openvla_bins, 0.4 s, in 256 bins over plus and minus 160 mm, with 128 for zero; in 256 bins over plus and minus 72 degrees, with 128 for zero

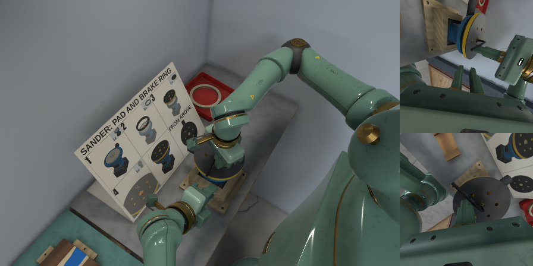R 54 84 855, -6 59 81, -54 -70 47, 0. L 27 151 785, 52 -24 82, 35 -82 -46, 15. Base. Camera 1810, 6 -59 -81

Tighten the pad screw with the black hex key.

112 83 160 128 129 128 0 128 128 128 128 128 128 36 128 128 128
